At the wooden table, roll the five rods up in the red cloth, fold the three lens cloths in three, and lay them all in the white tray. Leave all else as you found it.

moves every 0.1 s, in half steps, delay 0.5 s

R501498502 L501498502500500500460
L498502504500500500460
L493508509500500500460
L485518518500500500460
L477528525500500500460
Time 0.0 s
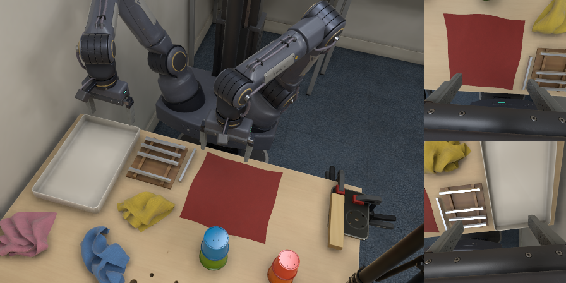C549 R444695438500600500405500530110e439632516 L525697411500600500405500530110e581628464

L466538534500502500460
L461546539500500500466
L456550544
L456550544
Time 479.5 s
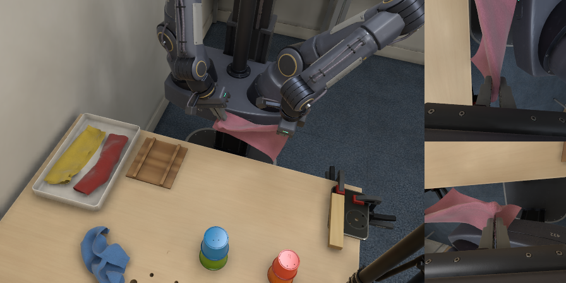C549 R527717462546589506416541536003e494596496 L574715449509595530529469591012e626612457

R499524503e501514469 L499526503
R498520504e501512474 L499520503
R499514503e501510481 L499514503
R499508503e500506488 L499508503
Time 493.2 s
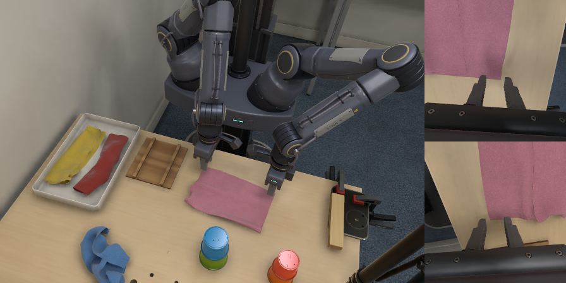C549 R514739431500600499463499407030e515614472 L565739411500600499538501592030e624634431

R499508503500498500500 L498508501
hold
hold
hold
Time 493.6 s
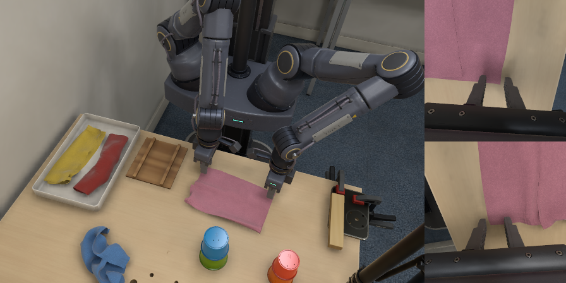C549 R514744432499600498464498407030e516616469 L565744411499600499538501592030e625637428

R498500501
R498502501 L501500502
R498504501 L500502500
L498504501
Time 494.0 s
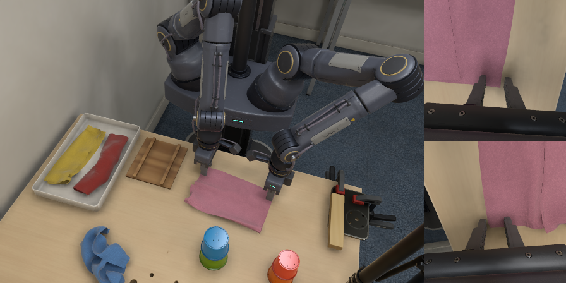C549 R514746432499600498465498406030e516617468 L565746411499600499538502592030e624638428

R499504503 L498504501
L499504503
hold
hold
L499504503500500500500
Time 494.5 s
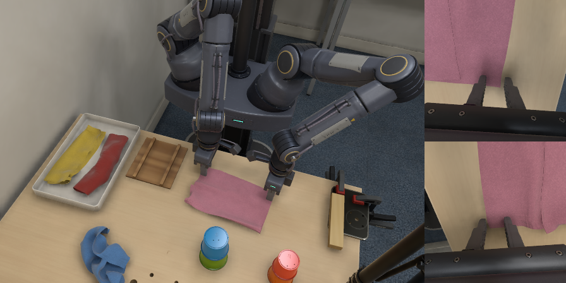C549 R514746432499600498465498406029e516617468 L565746411499600499538502592030e624638427

hold
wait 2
R498504501500500500494 L498504501500500500494
R499504498 L497502499
R498504497499500498500 L496502498
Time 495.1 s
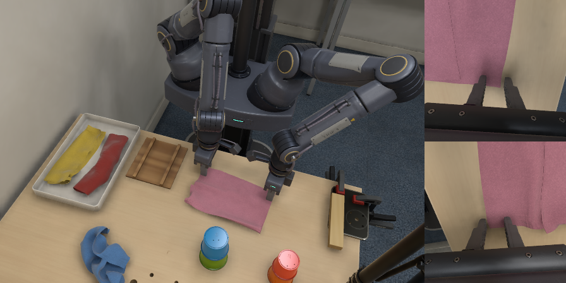C549 R514746432499600498465498406029e516617468 L565746411499600498538502592030e624638428

R496502498499500498494 L498502497
R496502498 L498502497
R496504498500500500494 L498502497497500499494
hold
L498502501500500500496
R498504501
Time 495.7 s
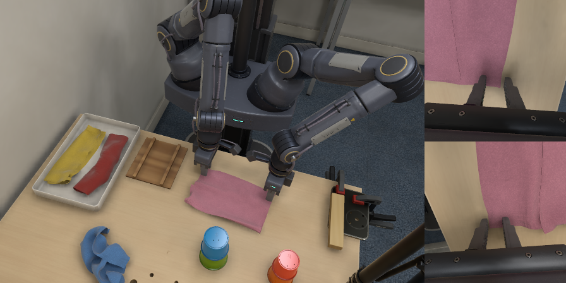C549 R514746431500600497465497406020e515617467 L565746410499600498538503592024e624638427

hold
hold
R498502501500500500495 L500502500500500500494
R497502499498500501500
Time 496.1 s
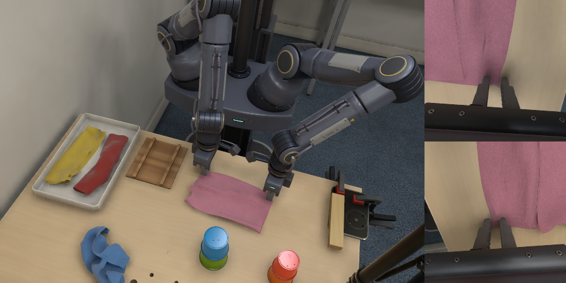C549 R513746430499600497465497406014e515617467 L564746409499600496538504592016e624638427

L499502498499500498497
R497500499
R497502499498500501497 L499500498497500499497
hold
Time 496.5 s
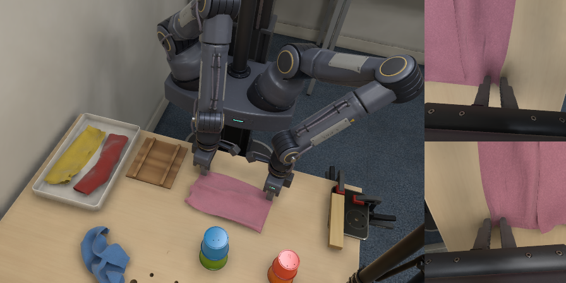C549 R513746430499600497465497406014e515617467 L564746409498600497538504592010e624638427

R497502499498500501497 L499500498
R497500499 L497502499
R497500499 L497502499
L499502498498500501504
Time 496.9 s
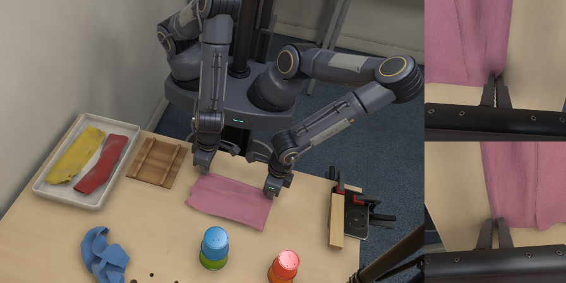C549 R513746429499600496465496406003e515617467 L564746409499600496538504592002e624638427

L500502500
R498500501500500500504
hold
hold
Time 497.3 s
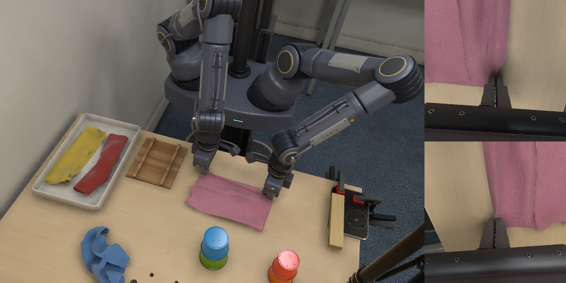C549 R513746429498600495465495406002e516617467 L564746408499600496538505592002e623638427

hold
hold
hold
R498498501 L498500501
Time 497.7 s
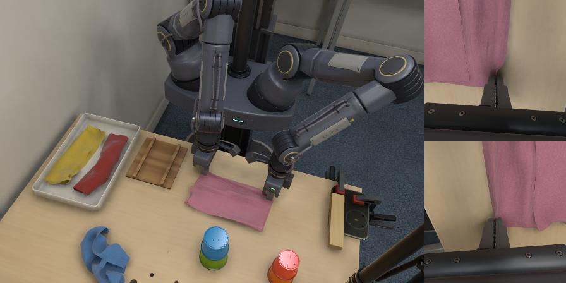C549 R513746429498600495465495406002e515617467 L564746408498600495538506592002e624638427

R498496501 L500498500
R497492499 L500494500
R497488499 L499488498
R499484498 L496484498
R498482497 L496482498
R495480491 L497480495
R495478487 L495480491
R494478485 L493480488502502499500
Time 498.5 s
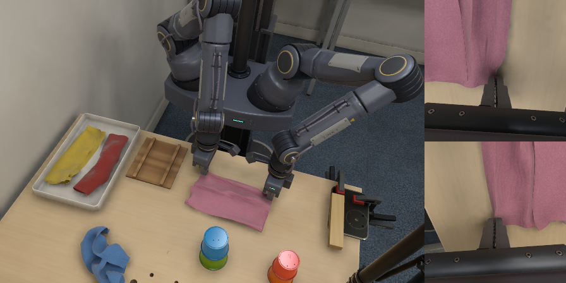C549 R513744428498600495465495406002e515617468 L564744407498600495538505592002e624638428

R491480484503500501500 L492482486503500498500
R492482482506500499500 L491484484507500496500
R491484480510500497500 L490484483510500497500
R491488480511500496500 L490488483511500496500
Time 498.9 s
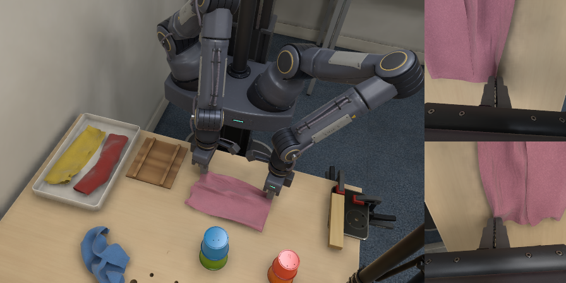C549 R512740426498600495465495406002e514615470 L563741406498600495538506592002e623635429

R490490478511500496500 L489490481511500496500
R490492478513500495500 L489492481511500496500
R490494478513500495500 L489494481511500496500
R489498477512500497500 L490498478511500496500
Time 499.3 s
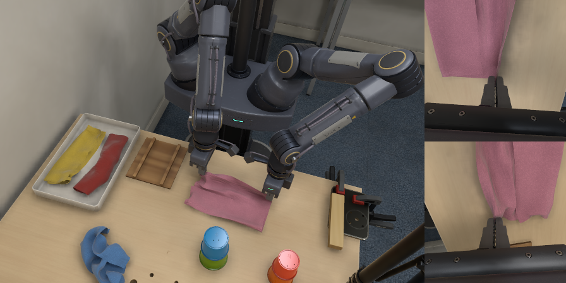C549 R510737422499600499465499406002e512615469 L562738402500600500539500592002e622636427

R489500477512500497500 L488502479514500496500
R489504477511500496500 L489504481514500496500
R490506478511500496500e491532468 L490506483511500496500
R489510481511500496500e492534467 L493508483511500496500
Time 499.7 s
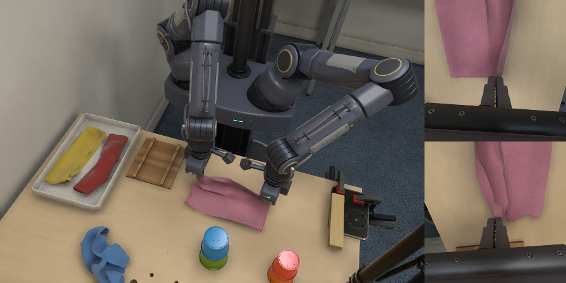C549 R508735417503600509465509407002e508617464 L560736398503600508538491592002e619639424

R490510483511500496500 L494510485511500496500
R492510486511500496500 L493510488511500496500
R493508488511500496500 L492508491511500496500
R495506491511500496500 L493506492511500496500
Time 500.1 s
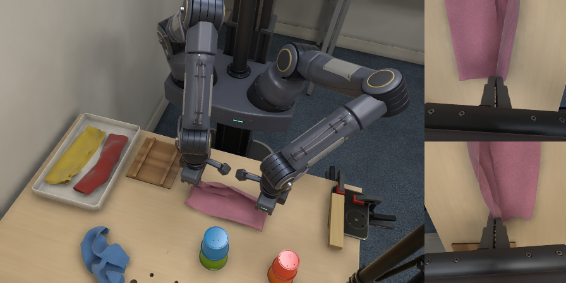C549 R506736412505598517466518408002e505623458 L557737394506598518538481591002e614644419

R496506493511500496500 L497504495511500496500
R497504495510500497500 L498504497510500497500
R496502498 L499502498505500497500
R498500501502500499500 L498500501
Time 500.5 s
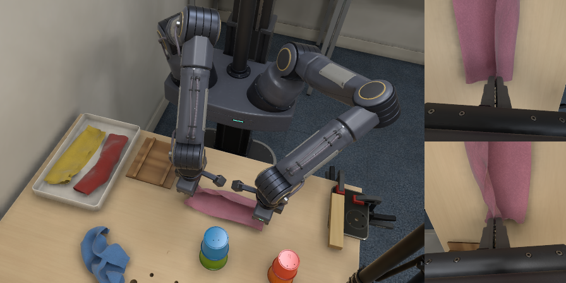C549 R505738409508596526466527410002e503629452 L556740391508596526537472589002e610650415

hold
hold
hold
hold
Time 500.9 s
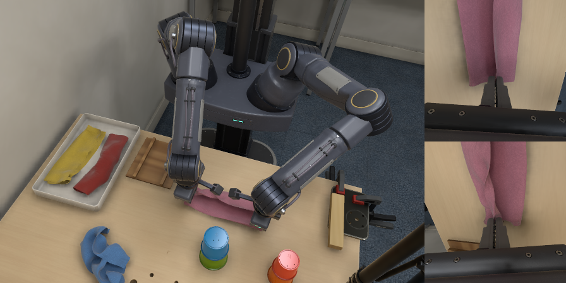C549 R504739407510594532467533412002e501634449 L556741389511594533537466586002e607653412

hold
R498500501502500499500 L498498501502500499500
R497500499506500499500 L498498497504500500500
R496502498508500498500 L498500492506500499500
R495502499508502498500 L498500492508500498500
R495504499507502496500 L498502492508500498500e487526489
R496504498507500496500 L497502490506500499500
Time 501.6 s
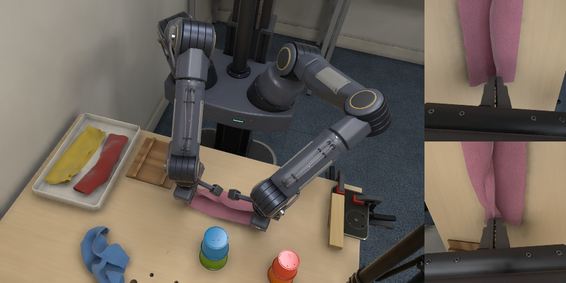C549 R504739407510594533467534412002e501634448 L556741389511594533536465586002e606653412

R498506497508500498500 L498504492506500499500
R498504497506500499500 L496504493505500497500
R497502499506500499500 L497504495505500497500
R497502499 L499502498505500497500
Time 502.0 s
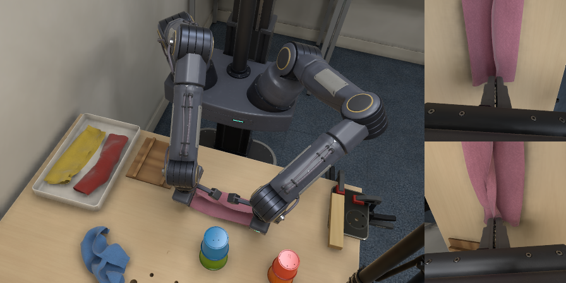C549 R503740406511592537467539414002e499638446 L555741388512592538536461585002e604656411

R498500501503500498500 L498500501
hold
hold
hold
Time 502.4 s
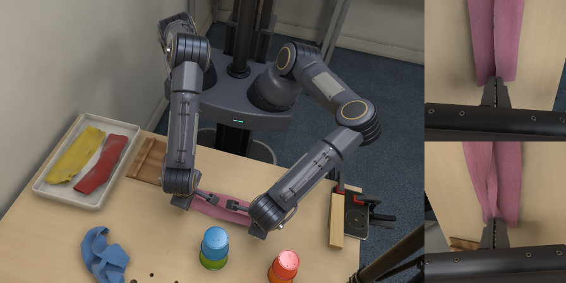C549 R503741405513590542468544416002e498642444 L555742385513590542535457583002e601660409

R499500503498500501514 L501498502501500502514
hold
R498498501500500500500
R498498501
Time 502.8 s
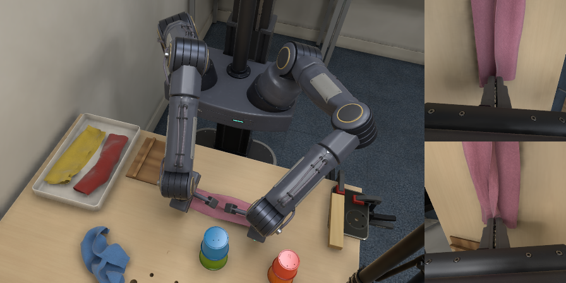C549 R503741405514589544468546417002e498643443 L555742385514589543535455582002e600660409

hold
hold
hold
hold
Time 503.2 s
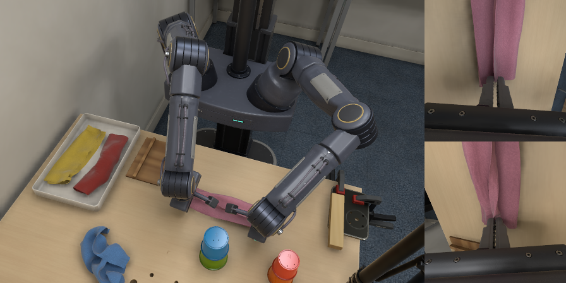C549 R503741405513589543468545417013e498643443 L555742385513589544535455582016e601660409

L498498501
R498496501496500500500 L497496499496500500500
R496492498492500502500 L498492497492500502500
R494484494489500504500 L499484494488500503500
R493480492487500505500 L498480492486500504500
R494476494486500504500 L498476492486500504500
R495474496486500504500 L500474493487500505500
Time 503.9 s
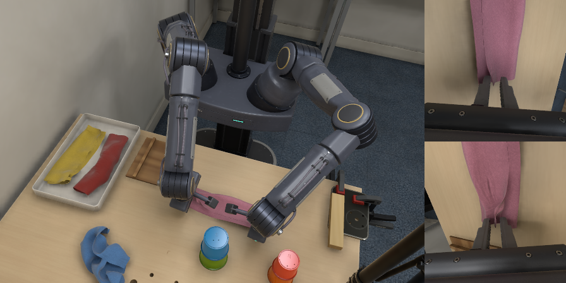C549 R503741405513590542468544416016e498642443 L555742385513590542536456582016e601660409

R496474498486500504500 L501474497489500504500
R498474501486500504500 L503472501489498504500
R498474504487500505500 L500474504486498504500
R498476504487500505500e513472522 L501476506486500504500
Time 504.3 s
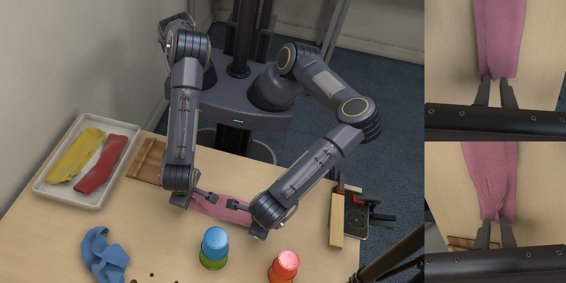C549 R502738403511593535467536413016e499637446 L555739383511593535536464586016e603655411

R498482504490500503500e513480518 L500484504490500503500
R498488501492500502500 L501488502492500502500
hold
L498496501498500501500
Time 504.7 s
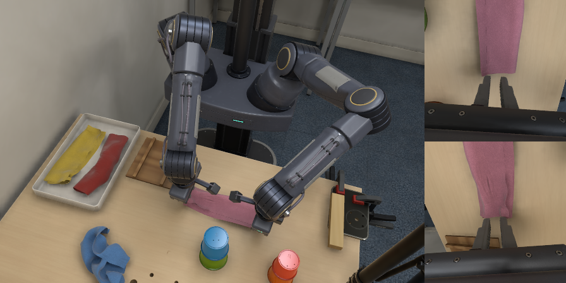C549 R501732403507597524466525410016e500629451 L555733383507597525537474589016e607649414

R499498503
L499498503
hold
hold
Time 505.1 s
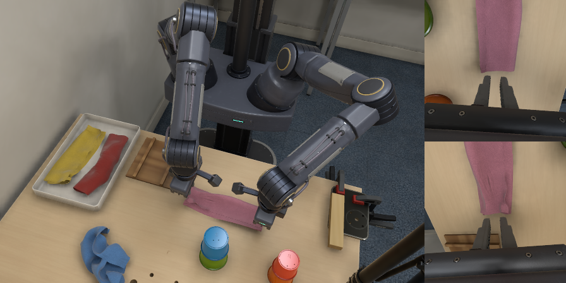C549 R501730403506598520465521409016e502626454 L555731383506598520537479590016e609646416

L498500504496498500540
L497504506492498502540
L497508511488496503540
L495512515486496504540
L492514518486496504540
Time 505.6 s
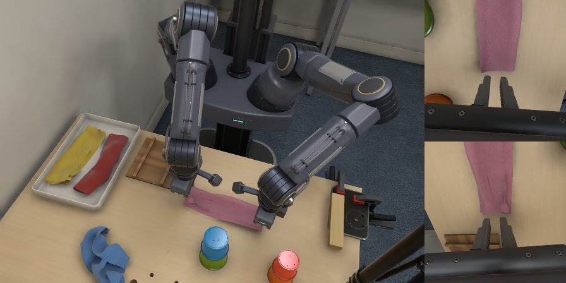C549 R501730403506598520465521409016e502626454 L555731383506598520537479590016e610646416

L491516519486494504533
L491518519486494504500e510498506
L492520518486496504500
L495522515489496502500
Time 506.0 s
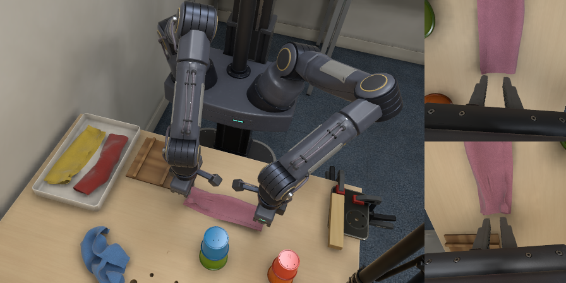C549 R501730403506598520465521409016e502626454 L554734385503599512535488593047e612644418

L496522509492496502500
L495524507
L499524505
L499522503
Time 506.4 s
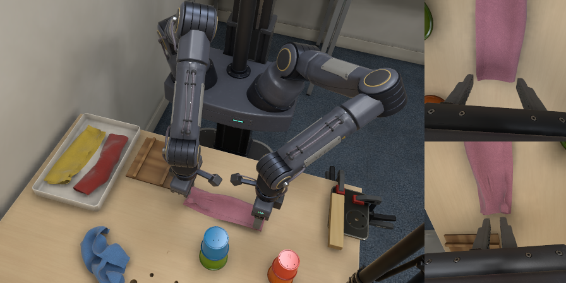C549 R501730403506598520465521409016e502626454 L553737388501600503532497595073e614642419

L499518503
L498512501
L498506501
hold
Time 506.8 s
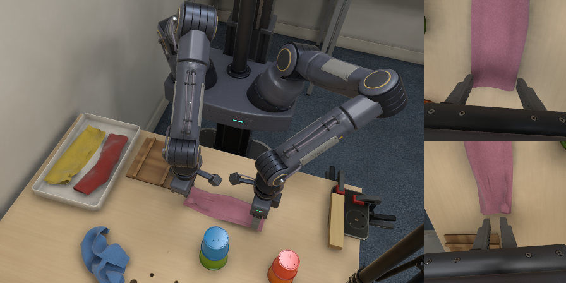C549 R501730403506598520465521409016e502626454 L552742389499600500531501595073e613644419

hold
hold
hold
L499494503
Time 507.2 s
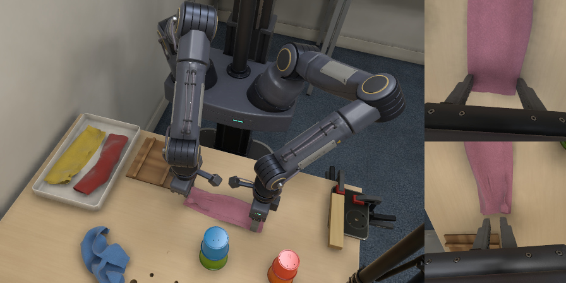C549 R501730403506598520465521409016e502626454 L552746389499600500531500595073e613645418

L499486503
L499474503
L495466503
L481468507
L465474511
L455486517e471504487
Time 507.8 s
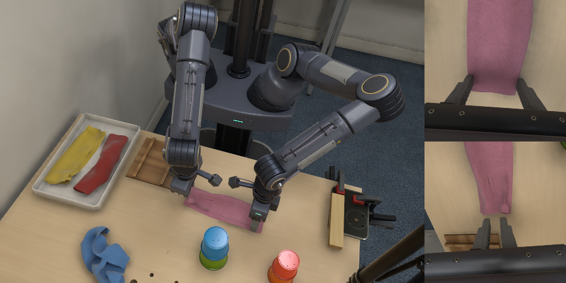C549 R501730403506598520465521409016e502626454 L552745389500600500531500595073e613645418

L452494517e469510483
L452498517e465510484
L452500517e463508485
L456510516e465514484
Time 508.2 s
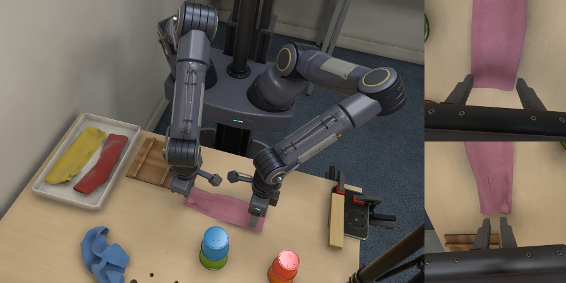C549 R501730403506598520465521409016e502626454 L548738391500600500531501595073e611641419

L466520513
L480528509
L493530504
L497524502
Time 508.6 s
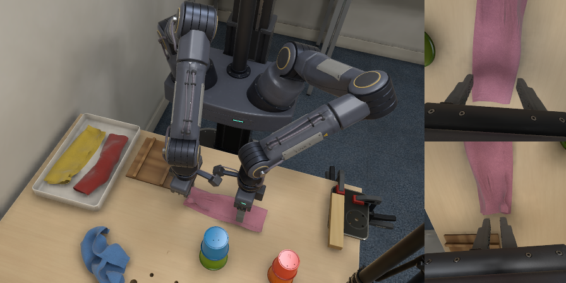C549 R501730403506598520465521409016e502626454 L539738394500600500531500595073e605643416

L498514501
hold
L501502502
hold
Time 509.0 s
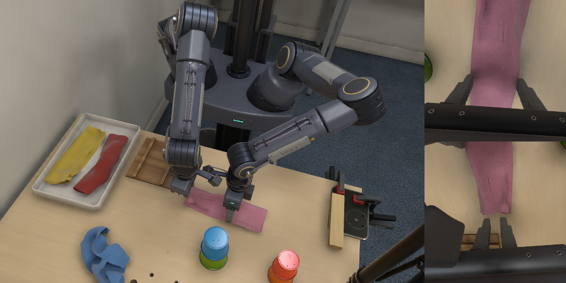C549 R501730403506598520465521409016e502626454 L534744395500600500531500595073e600646413

hold
hold
hold
R499498503498500501528 L499498503499500498490
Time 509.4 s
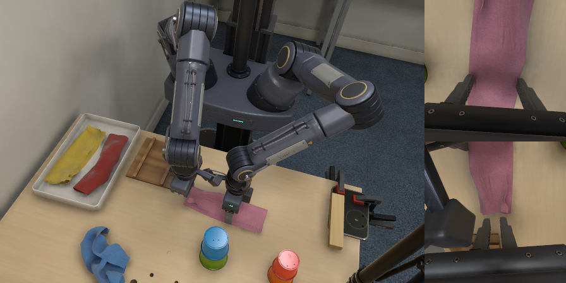C549 R501730403506598520465521409016e502626454 L534746395499600500531501595073e600647413

L499494503499500498490
L499490503500500500490
L498488501
L500486500
L500482500498500501473
R498500501500504500500 L501478502500500504500
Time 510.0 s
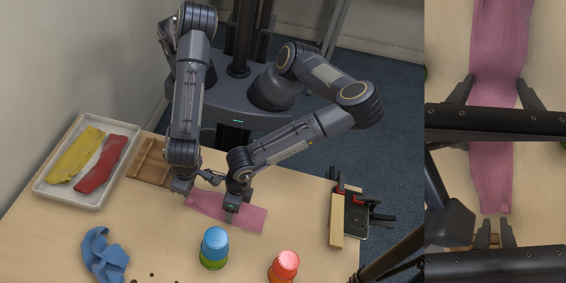C549 R501730403506598520465520408016e502625455 L534746395500600500531500595073e599647413

R499500503500508500500 L502474503503500510500
R499500503498516501500 L505472501505500516500
R501498502497522502500 L509472499507500519500
R501498502498528504500 L511472498509500523500
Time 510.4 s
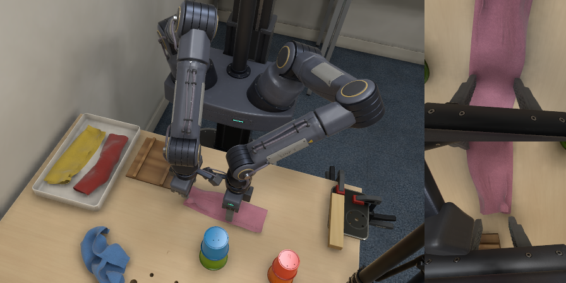C549 R501730403505598520465520408044e502625455 L534743395500600500531500595056e600645413

R499500503498530504500 L513472499507500524500e562516519
R500502504498532504500 L520474498507500524500
R500500504497532502500 L521478497508500525500
R499500503498532504500 L521480497508500525500
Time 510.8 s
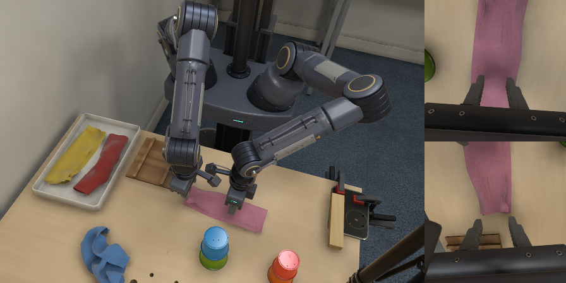C549 R501730403506598519458520412044e502625455 L535738395491600502531501595037e607644416

R499502503499532503500 L522480499507500524500
R502502503498532504500 L522480499507500524500
R500500504498532504500e517498506 L522482499509500523500
R500500504498532504500 L524482497510500524500
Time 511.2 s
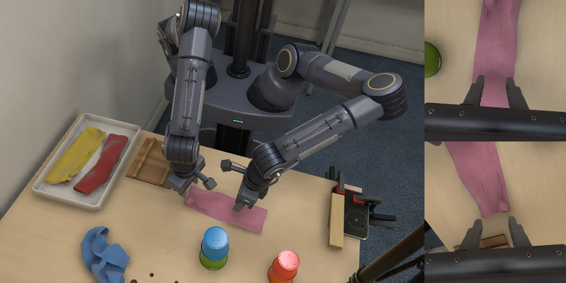C549 R502731403508599515439517423044e504624456 L539733394475597507530500595037e620647421

R499502503497532502500 L523480496508500525500
R499502503497532502500 L522480499507500524500
R500500504498532504500 L521478500507500524500
R500500504498530504500 L521478500507500524500
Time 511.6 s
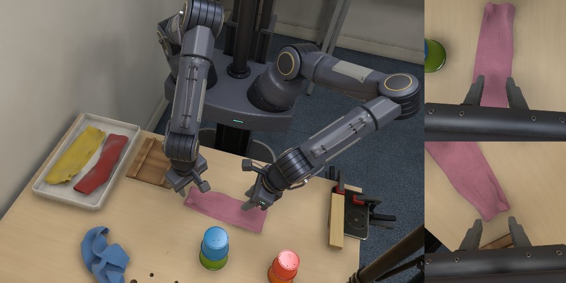C549 R502731404508599512422514439044e507624458 L543729393458590512530501595037e632652426

R500500504498530504500 L521480500509500523500
R500500504498532504500e522504506 L521478500510500524500
R499500503498532504500 L519476501508500525500
R500500504498532504500 L517476502507500524500
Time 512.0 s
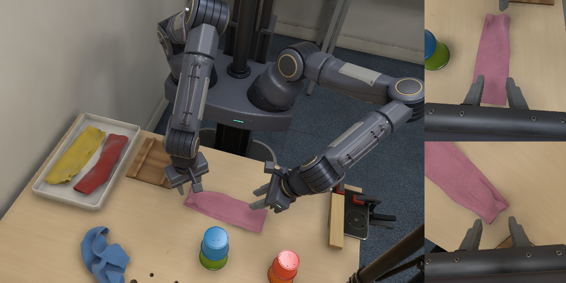C549 R502731404509599508410511458044e509623459 L548725393443581517530501595037e641659432

R499500503498532504500 L514478504507500524500
R499502503498532504500 L513480502507500524500
R499502503498532504500 L513484502509500523500e514550512
R500500504497530502500 L511484503509502523500e509550511
